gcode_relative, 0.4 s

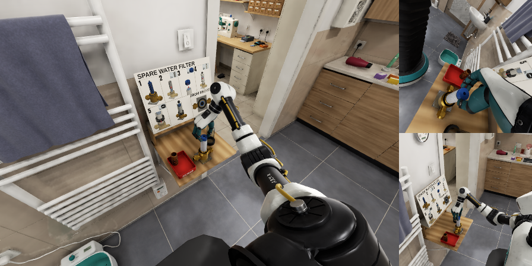R 489 -372 156, 0 0 -100, 13 99 0, 27, tips 15 24 125, 24 67 126, 6 67 125, -10 40 66, -21 39 60. Base. Head -35 43. Camera 70 -52 684, 59 -41 -69, -57 -82 1

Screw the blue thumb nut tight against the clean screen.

G91 G1 X0.4 Y-0.8 Z-0.1 A-0.4 B0.4 C-6.0 S10.1
M100 (thumb) 0.3 6.0 -2.0
M100 (index) -0.7 -2.4 -1.0
M100 (middle) 0.0 -1.6 -0.9
M100 (ring) 0.0 -0.1 -4.1
M100 (little) -0.2 0.0 -3.2
